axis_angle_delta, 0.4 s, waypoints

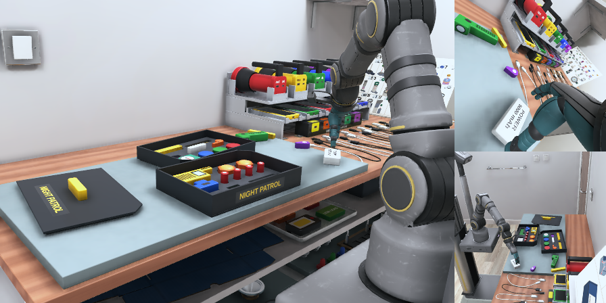R 435 -350 81, 0 0 -100, 54 -84 0, 81, tips 13 -14 101, 18 93 102, 3 93 104. Base. Camera -148 597 360, 69 -66 -29, -68 -73 4

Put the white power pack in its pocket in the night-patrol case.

position: 0.0 -0.1 -3.2; thumb: 0.0 -0.1 -0.1; index: 0.0 -0.1 0.0; middle: 0.0 0.1 0.0
base: 0.0 0.0 0.0
